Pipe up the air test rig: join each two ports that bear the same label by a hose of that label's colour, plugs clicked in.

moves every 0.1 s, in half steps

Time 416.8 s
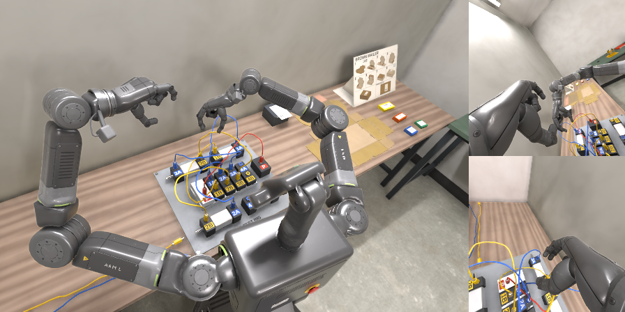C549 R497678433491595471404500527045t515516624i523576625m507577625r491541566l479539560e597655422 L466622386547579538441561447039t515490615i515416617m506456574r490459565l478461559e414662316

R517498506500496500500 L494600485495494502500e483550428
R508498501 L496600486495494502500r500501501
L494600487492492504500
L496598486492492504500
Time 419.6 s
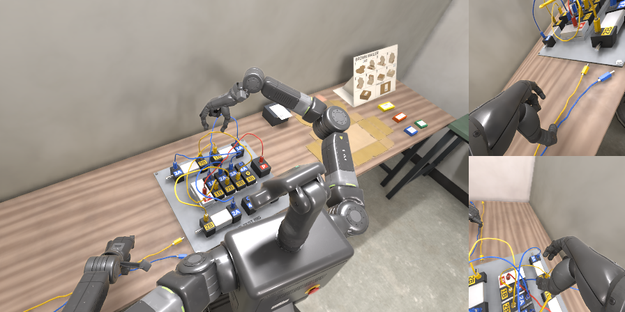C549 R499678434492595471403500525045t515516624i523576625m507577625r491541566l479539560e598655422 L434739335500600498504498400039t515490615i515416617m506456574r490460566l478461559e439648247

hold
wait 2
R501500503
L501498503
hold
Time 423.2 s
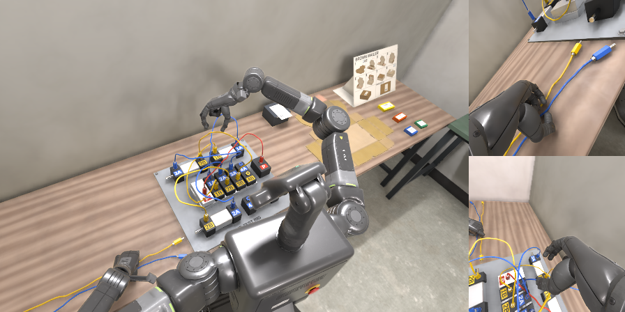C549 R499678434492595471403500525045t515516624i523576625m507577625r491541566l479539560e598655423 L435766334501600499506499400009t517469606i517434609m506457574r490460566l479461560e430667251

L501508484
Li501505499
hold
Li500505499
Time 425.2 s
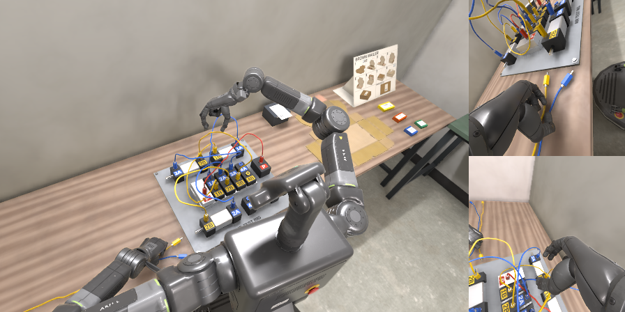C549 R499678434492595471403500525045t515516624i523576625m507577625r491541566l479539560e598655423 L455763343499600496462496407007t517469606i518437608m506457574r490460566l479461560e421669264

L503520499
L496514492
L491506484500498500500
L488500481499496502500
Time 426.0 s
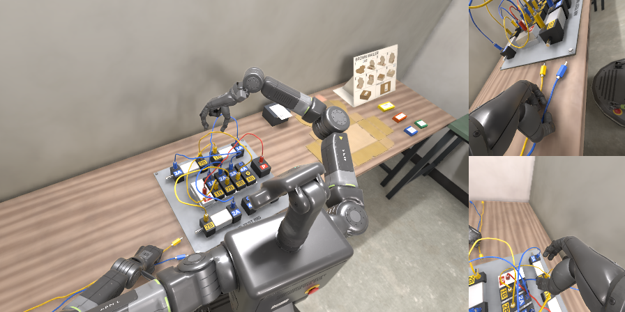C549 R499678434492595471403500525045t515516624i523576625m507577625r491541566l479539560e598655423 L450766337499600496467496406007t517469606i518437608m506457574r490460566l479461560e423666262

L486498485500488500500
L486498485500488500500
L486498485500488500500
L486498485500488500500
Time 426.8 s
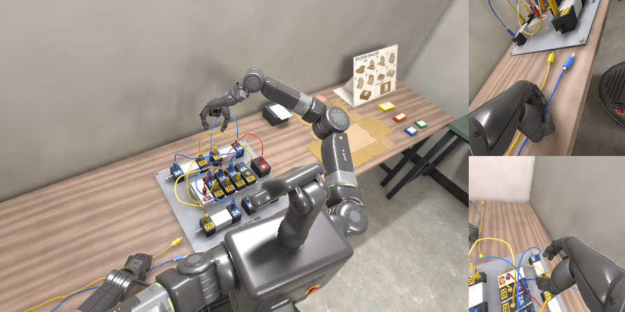C549 R499678434492595471403500525045t515516624i523576625m507577625r491541566l479539560e598655423 L444766331500600496484497401007t517469606i518437608m506457574r490460566l479461560e428662255

L487500489499488502500
L487498489500488500500
L485498488500488500500
L485498488500488500500
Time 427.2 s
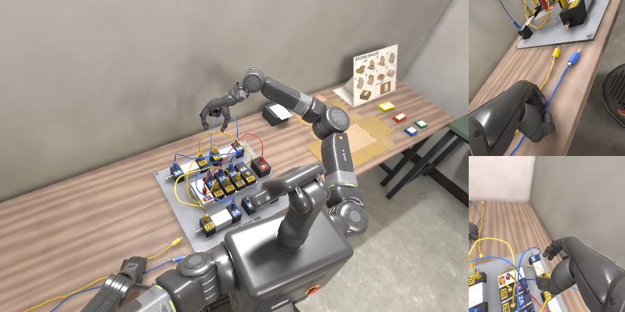C549 R499678434492595471403500525045t515516624i523576625m507577625r491541566l479539560e598655423 L440766328500600496493496400007t517469606i518437608m506457574r490460566l479461560e431662251

L485498488500486500500
L487498489500488500500
L488500492500490500500
L490502492500492500500
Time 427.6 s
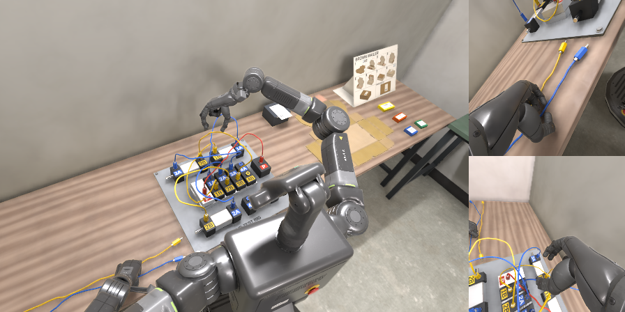C549 R499678434492595471403500525045t515516624i523576625m507577625r491541566l479539560e598655423 L437766326501600497502496400007t517469606i518437608m506457574r490460566l479461560e433663248

L495502496
hold
hold
L502500501497494501500t500495500i500504500
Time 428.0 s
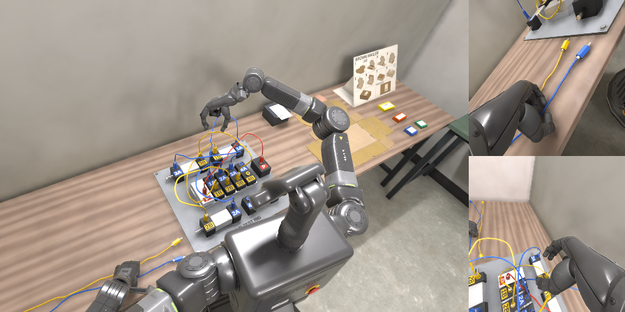C549 R499678434492595471403500525045t515516624i523576625m507577625r491541566l479539560e598655423 L437767325501600497504497400007t517469606i518437607m506457574r490460566l479461560e434663248

L501500503499486502500
L501500504500480500500i500504501
L501500504500478500500i500504501
L501500503500482500500t500499500i500504501
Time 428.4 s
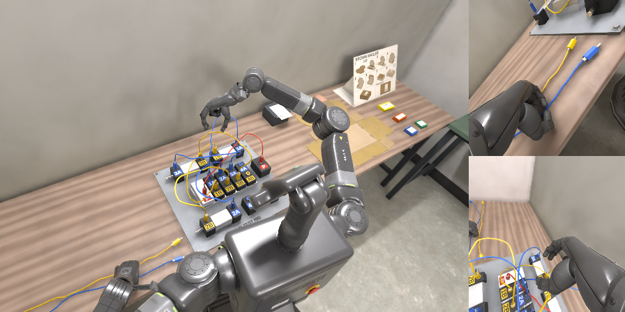C549 R499678434492595471403500525045t515516624i523576625m507577625r491541566l479539560e598655423 L437767326501600497516496401000t517464606i518442607m506457574r490460566l479461560e437669243

L501500503500488500500t500499500i500504501
Lt500498500i500504500
Lt500497500i500504500
L501502498t500497500i500504500
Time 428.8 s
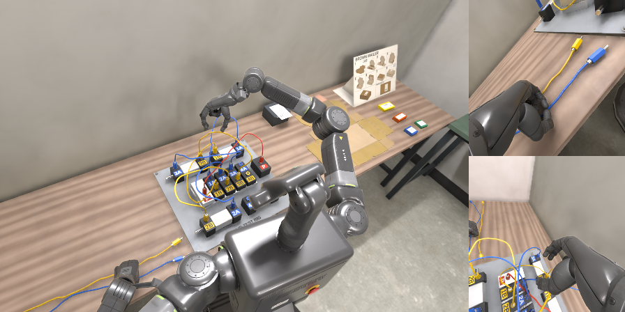C549 R499678434492595471403500525045t515516624i523576625m507577625r491541566l479539560e598655423 L436767327501600497521497402000t517463606i519446608m506457574r490460566l479461560e438671242

Lt500496500i500504500
Lt501496500i501505499
Lt501500500
Lt501498498i501503498r500500499l500500499
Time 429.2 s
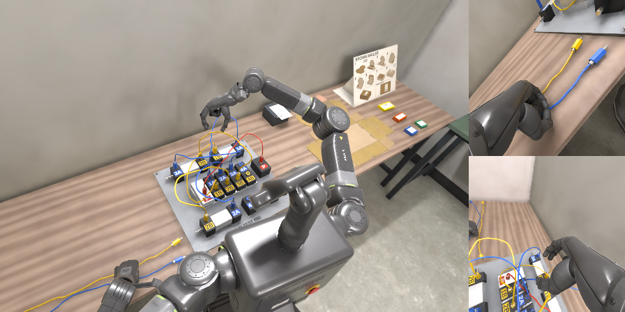C549 R499678434492595471403500525045t515516624i523576625m507577625r491541566l479539560e598655423 L436766327501600497521497402000t517462607i519447609m506457574r490460566l479461560e438671241

Lt501494497i501505497m500500498r500500498l500500498
L503500499t501491495i501508495m500500497r500500497l501500497
L503482499m500500497r500500497
L500458500m500500497r500500497l501499497e511468493
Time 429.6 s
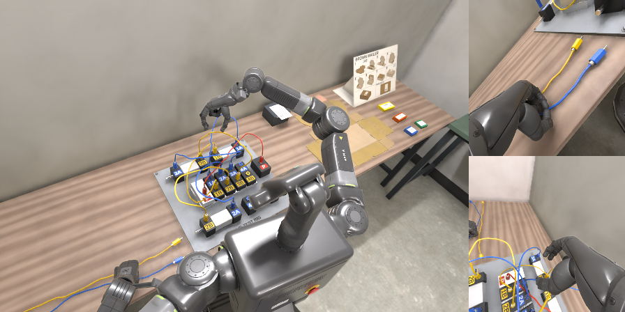C549 R499678434492595471403500525045t515516624i523576625m507577625r491541566l479539560e598655423 L436765326501600497521496402000t517462607i519448608m506457571r490460563l479461557e439670241

L478430501m500500497r500500497e513436500
L455414501m500500497r500500497l500500498
L450420504m500500497r500500497l500500498
L458432506500502500500m500500497l500500498e506402538
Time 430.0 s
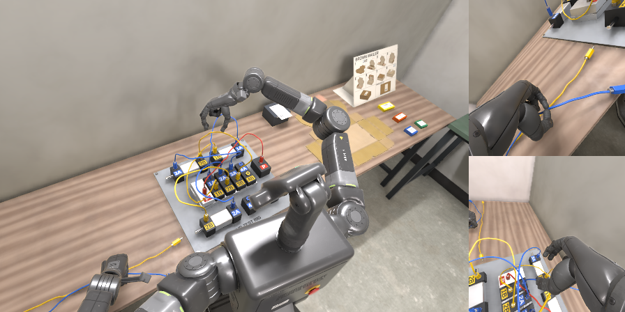C549 R499678434492595471403500525045t515516624i523576625m507577625r491541566l479539560e598655423 L429750326501600496521496402000t517462607i519448608m507456568r490460560l479460554e441652244

L463440508m500500497r500499497l500499498e513434524
L467432510503502499500m500500497l500499498e526474492
L476412513505506498500
L492396518510512497500m500499498r499499499l500499499
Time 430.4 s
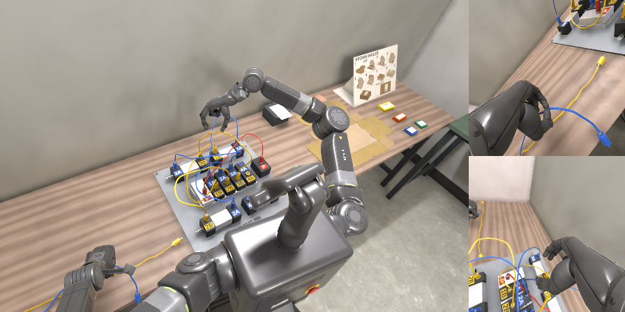C549 R499678434492595471403500525045t515516624i523576625m507577625r491541566l479539560e598655423 L422735328502600498519497402000t517462607i519448608m507456564r491459557l479459552e446645244

L511390523510514495500
L526392528512516496500m500499499r499498499
L538398532513520494500
L544402537513522492500
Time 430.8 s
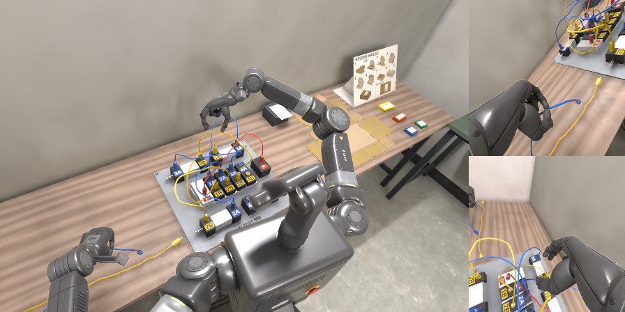C549 R499678434492595471403500525045t515516624i523576625m507577625r491541566l479539560e598655423 L426713334505600506507506400000t517462607i519448608m507455563r490458556l478458551e451651237

L552406539515524493500
L556408539517524493500
L559410537517524493500
L558412535515524493500
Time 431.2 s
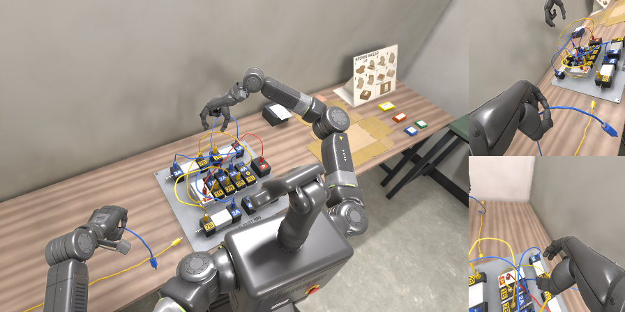C549 R499678434492595471403500525045t515516624i523576625m507577625r491541566l479539560e598655423 L437693342511598516490517402000t517462607i519448608m507455563r490457556l478458551e448657237

L556416534515524493500
L548422532513522492500e460512529
L536428530513518494500e462508531
L527434526511516493500e460508535
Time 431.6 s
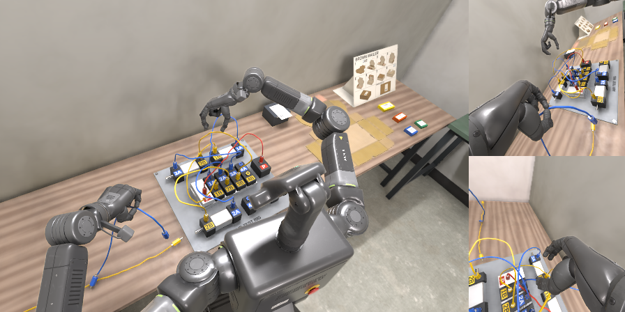C549 R499678434492595471403500525045t515516624i523576625m507577625r491541566l479539560e598655423 L447677349518596524476528407000t517462607i519448608m507455563r490457556l478458551e439659243

L521442524510514495500e462510536
L515446524508512496500e463508538
L515448524508512496500
L514444526508512496500
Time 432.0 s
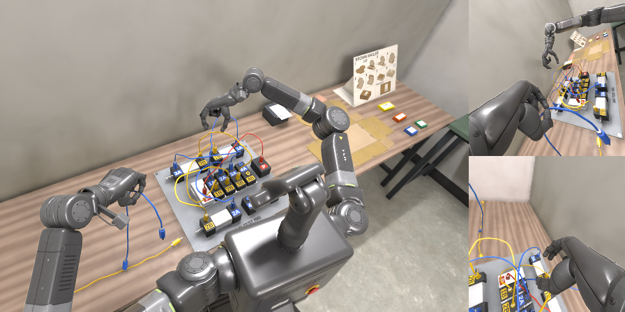C549 R499678434492595471403500525045t515516624i523576625m507577625r491541566l479539560e598656423 L451665354523593527468534412000t517462607i519448608m507455563r490457556l478458551e431661251

L515434529510514495500
L517436529510514497500e455512569
L514446526507510498500e464508562
L512456521505508498500e473504552
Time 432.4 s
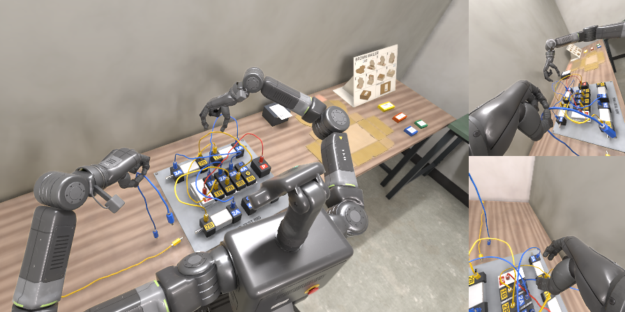C549 R499678434492595471403500525045t515516624i523576625m507577625r491541566l479539560e598655423 L453653360528591530461540417000t517462607i519448608m507455563r490457556l478458551e422664265

L512458515506506496500e491484525
L512460515505506498500
L513452517507508498500
L518430527510514497500
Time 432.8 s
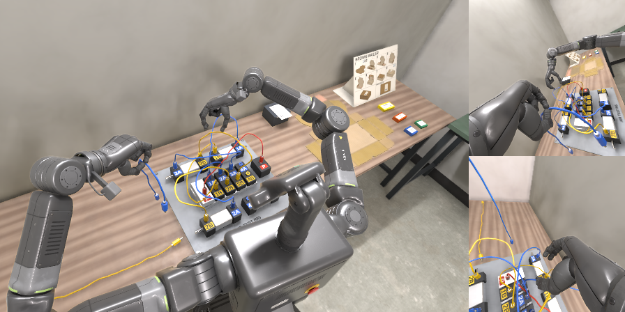C549 R499678434492595471403500525045t515516624i523576625m507577625r491541566l479539560e598655423 L455644364531589532457543421000t517462607i519448608m507455563r490457556l478458551e422655267

L522410539512518496500e515420537
L526400547515518494500e507430558
L526402547513518494500e498450571
R500498500 L523400544513518494500e493464582
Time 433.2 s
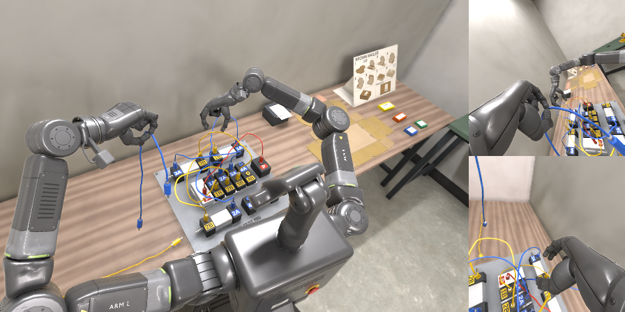C549 R499678434492595471403500525045t515516624i523576625m507577625r491541566l479539560e598655423 L460624373538585535449551431000t517462607i519448608m507455563r490457556l478458551e424640278

R493500495500502500500 L522404541513518494500e493474588
R479502488500506500500 L523412538513518494500e500476587
R463502479500510500500e476484496 L522418535513516494500e505476582
R450502472500514500500e467480493 L521426531510514495500e510476574
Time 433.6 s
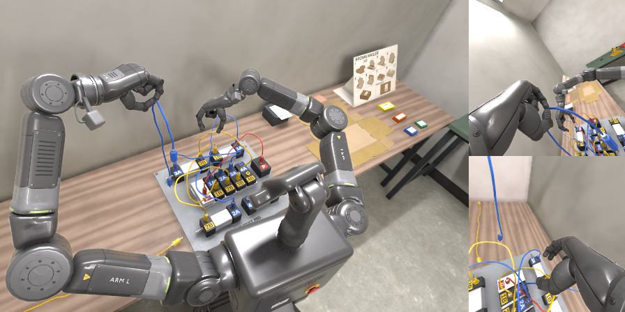C549 R494679432491595471404500529045t515516624i523576625m507577625r491541566l479539560e595654422 L464606382546581537443559443000t517462607i519448608m507455563r490457556l478458551e424634296

R441502469500516500500e458480492 L519432526510512497500e515476567
R437504468500516500500e453482490 L517440523508510496500e518478559
R437504468500518500500e451482489 L516448520508510496500e519482555
R437504468499518502500e450482487 L514460515505508498500e515488548
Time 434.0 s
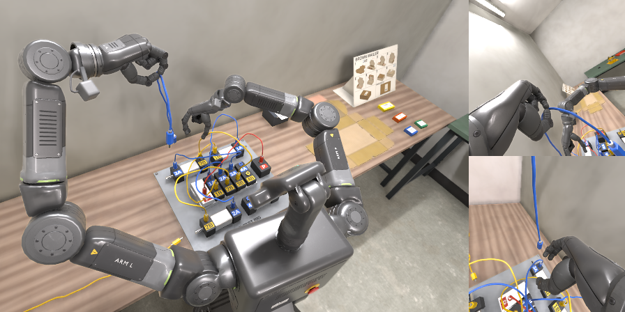C549 R480680426488595472409501540045t515516624i523576625m507577625r491541566l479539560e585650420 L467593387551577538440563452000t517462607i519448608m507455563r490457556l478458551e427629310

R441504469501516503500e450482485 L512466513504506499500e513492541
R452502475502512501500e458484486 L509472510504504499500e512492532
R469502481500508500500 L508480507503504499500e510494525
R486498491 L508488503
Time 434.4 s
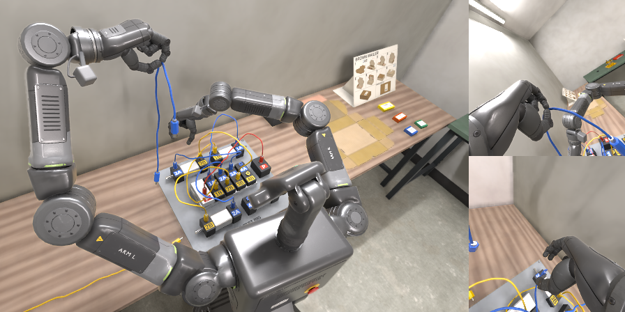C549 R470681420486595473413501549045t515516624i523576625m507577625r491541566l479539560e576647417 L468588390553576538438565456000t517462607i519448608m507455563r490457556l478458551e430627317

R499498497
R504498499502502501500
hold
R503498499500500500500
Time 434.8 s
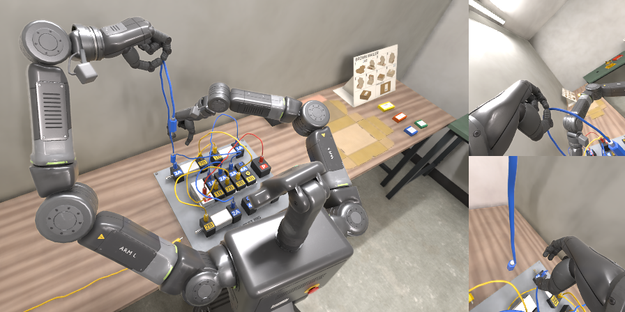C549 R469681420485595474413500550045t515516624i523576625m507577625r491541566l479539560e576646416 L468587390553576537438565456000t517462607i519448608m507455563r490457556l478458551e430627317

R503498499
hold
hold
hold
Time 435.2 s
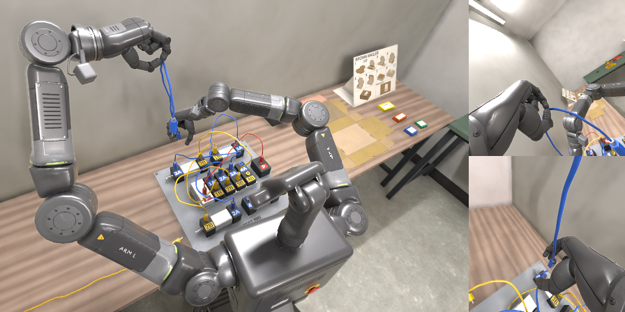C549 R469681420485595473413500549045t515516624i523576625m507577625r491541566l479539560e576646417 L468587390553576538439565456000t517462607i519448608m507455563r490457556l478458551e430627317

R503496497 L505496498
L506496496
hold
R505498498
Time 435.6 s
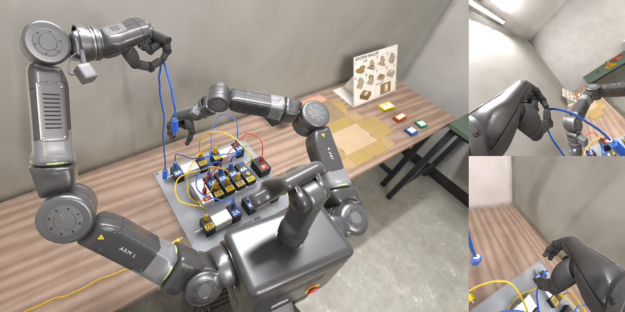C549 R469681420485595474413500549045t515516624i523576625m507577625r491541566l479539560e576646416 L469587390553576538438565456000t517462607i519448608m507455563r490457556l478458551e430627317

hold
hold
hold
hold
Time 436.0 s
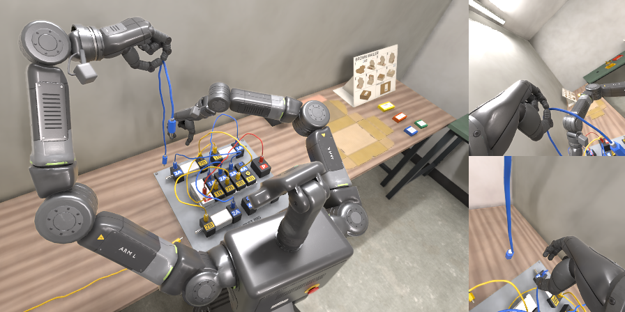C549 R469681420485595473413500549045t515516624i523576625m507577625r491541566l479539560e576646417 L468587390553576538438565456000t517462607i519448608m507455563r490457556l478458551e430627317

hold
hold
hold
hold
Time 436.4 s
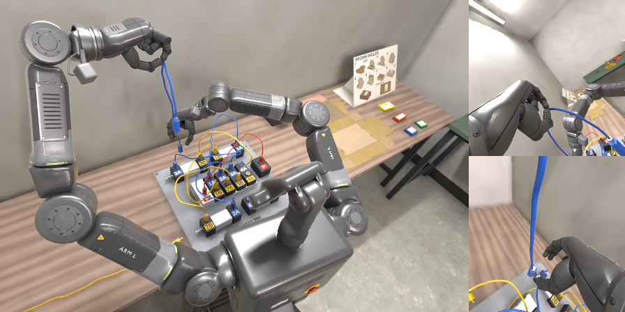C549 R469681420485595473413500549045t515516624i523576625m507577625r491541566l479539560e576646417 L468587390553576538438565456000t517462607i519448608m507455563r490457556l478458551e430627317

hold
hold
hold
hold
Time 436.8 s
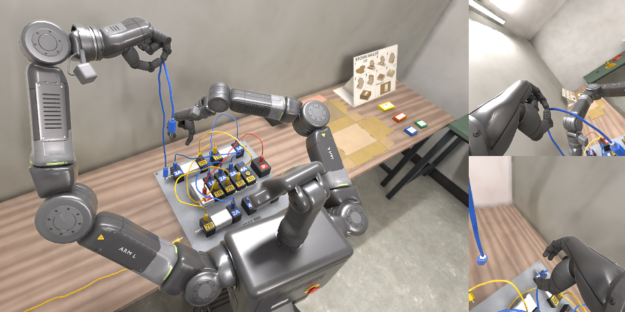C549 R469681420485595473413500549045t515516624i523576625m507577625r491541566l479539560e576646417 L468587390553576538438565456000t517462607i519448608m507455563r490457556l478458551e430627317

hold
hold
hold
hold
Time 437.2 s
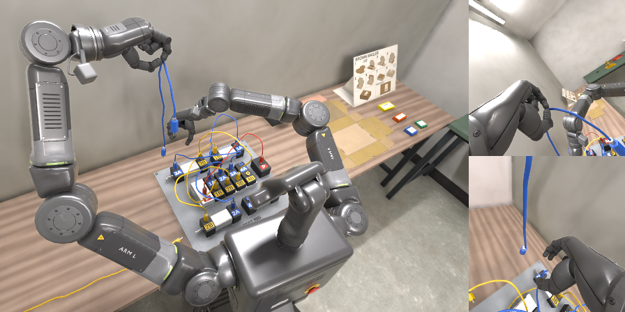C549 R469681420485595473413500549045t515516624i523576625m507577625r491541566l479539560e576646417 L468587390553576538438565456000t517462607i519448608m507455563r490457556l478458551e430627317

hold
hold
hold
hold
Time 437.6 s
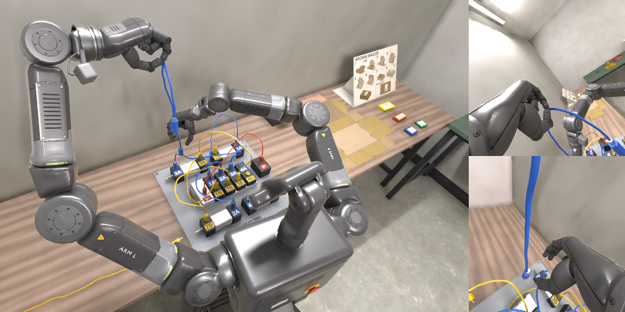C549 R469681420485595473413500549045t515516624i523576625m507577625r491541566l479539560e576646417 L468587390553576538438565456000t517462607i519448608m507455563r490457556l478458551e430627317

hold
hold
hold
hold
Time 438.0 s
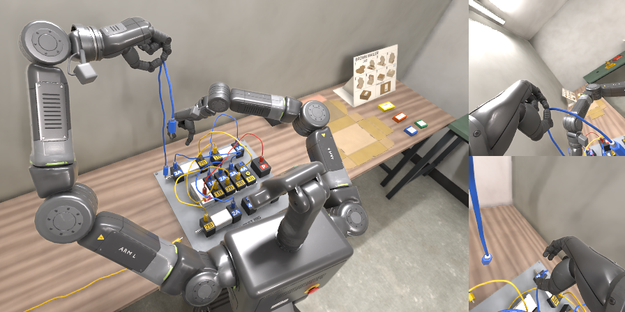C549 R469681420485595473413500549045t515516624i523576625m507577625r491541566l479539560e576646417 L468587390553576538438565456000t517462607i519448608m507455563r490457556l478458551e430627317

hold
hold
hold
hold
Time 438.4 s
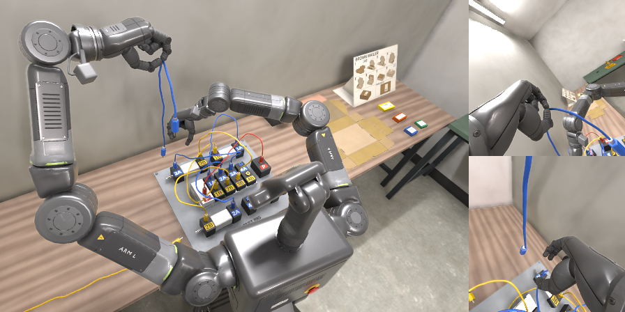C549 R469681420485595473413500549045t515516624i523576625m507577625r491541566l479539560e576646417 L468587390553576538438565456000t517462607i519448608m507455563r490457556l478458551e430627317

hold
hold
hold
hold
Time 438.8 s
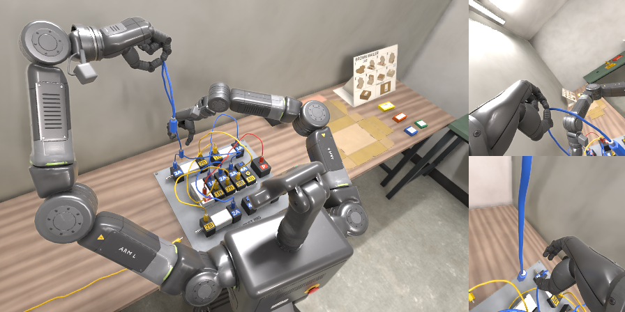C549 R469681420485595473413500549045t515516624i523576625m507577625r491541566l479539560e576646417 L468587390553576538438565456000t517462607i519448608m507455563r490457556l478458551e430627317

hold
hold
hold
hold
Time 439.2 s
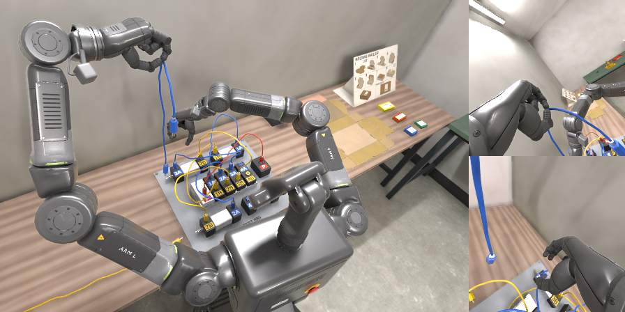C549 R469681420485595473413500549045t515516624i523576625m507577625r491541566l479539560e576646417 L468587390553576538438565456000t517462607i519448608m507455563r490457556l478458551e430627317

hold
hold
hold
hold
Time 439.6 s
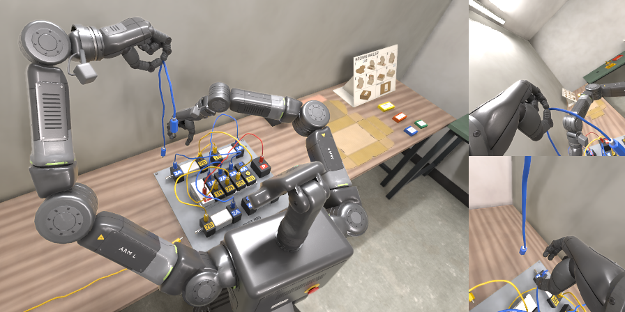C549 R469681420485595473413500549045t515516624i523576625m507577625r491541566l479539560e576646417 L468587390553576538438565456000t517462607i519448608m507455563r490457556l478458551e430627317

hold
hold
hold
hold
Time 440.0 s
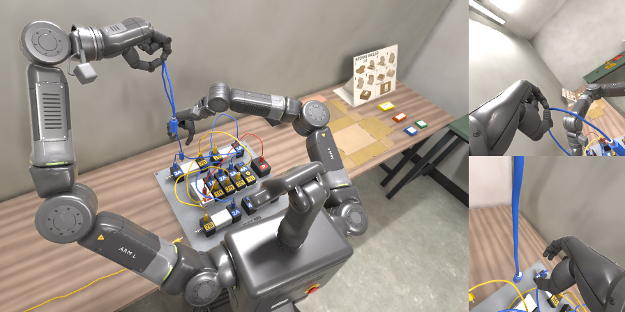C549 R469681420485595473413500549045t515516624i523576625m507577625r491541566l479539560e576646417 L468587390553576538438565456000t517462607i519448608m507455563r490457556l478458551e430627317

hold
hold
hold
hold
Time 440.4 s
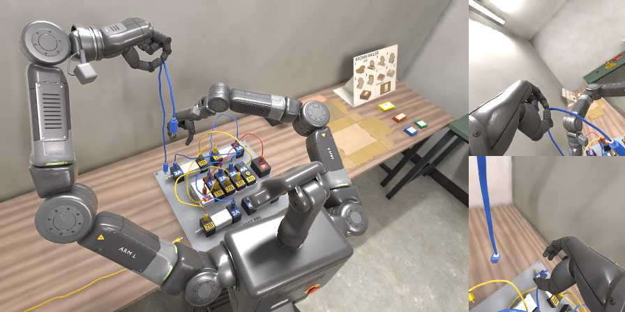C549 R469681420485595473413500549045t515516624i523576625m507577625r491541566l479539560e576646417 L468587390553576538438565456000t517462607i519448608m507455563r490457556l478458551e430627317

hold
hold
hold
hold
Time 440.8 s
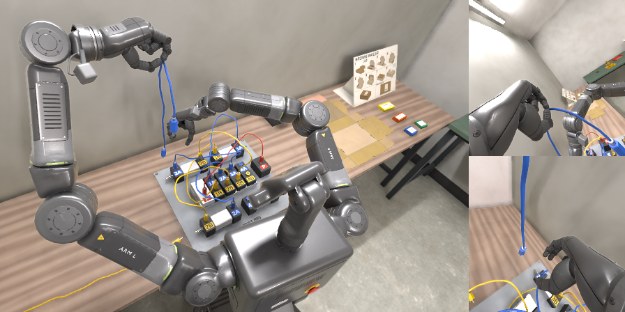C549 R469681420485595473413500549045t515516624i523576625m507577625r491541566l479539560e576646417 L468587390553576538438565456000t517462607i519448608m507455563r490457556l478458551e430627317

hold
hold
hold
hold
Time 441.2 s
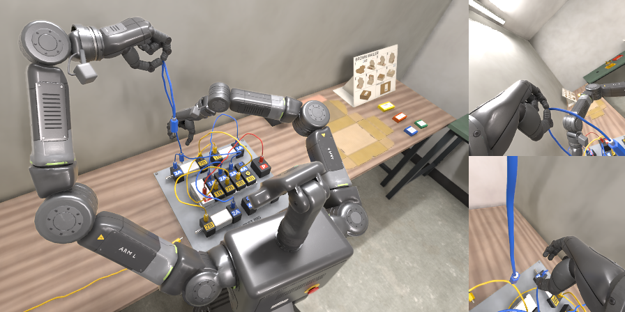C549 R469681420485595473413500549045t515516624i523576625m507577625r491541566l479539560e576646417 L468587390553576538438565456000t517462607i519448608m507455563r490457556l478458551e430627317

hold
hold
hold
hold
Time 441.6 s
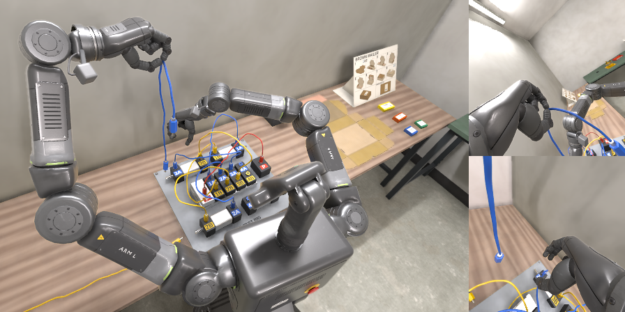C549 R469681420485595473413500549045t515516624i523576625m507577625r491541566l479539560e576646417 L468587390553576538438565456000t517462607i519448608m507455563r490457556l478458551e430627317

hold
hold
hold
hold
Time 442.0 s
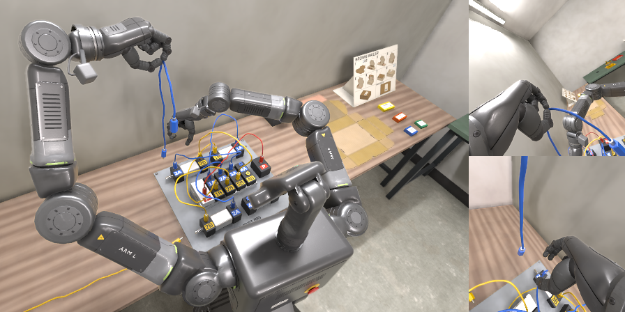C549 R469681420485595473413500549045t515516624i523576625m507577625r491541566l479539560e576646417 L468587390553576538438565456000t517462607i519448608m507455563r490457556l478458551e430627317

hold
hold
hold
hold
